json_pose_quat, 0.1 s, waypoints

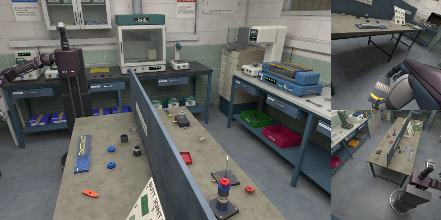R 418 -450 103, -14 35 -93, 92 38 0, 32, tips 13 9 104, 13 70 105, 5 38 53, -9 35 47, -18 35 43. Base. Camera 2189 298 812, -89 24 -40, 26 97 -1
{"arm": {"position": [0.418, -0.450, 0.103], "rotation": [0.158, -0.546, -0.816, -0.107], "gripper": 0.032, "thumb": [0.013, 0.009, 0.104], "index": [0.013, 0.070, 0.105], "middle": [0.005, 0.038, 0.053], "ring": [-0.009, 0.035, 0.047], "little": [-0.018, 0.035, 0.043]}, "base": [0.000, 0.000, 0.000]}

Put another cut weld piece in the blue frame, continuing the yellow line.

{"arm": {"position": [0.419, -0.450, 0.103], "rotation": [0.158, -0.546, -0.816, -0.106], "gripper": 0.017, "thumb": [0.014, 0.030, 0.101], "index": [0.014, 0.049, 0.102], "middle": [0.005, 0.037, 0.053], "ring": [-0.008, 0.035, 0.047], "little": [-0.017, 0.034, 0.043]}, "base": [0.015, -0.030, 0.075]}
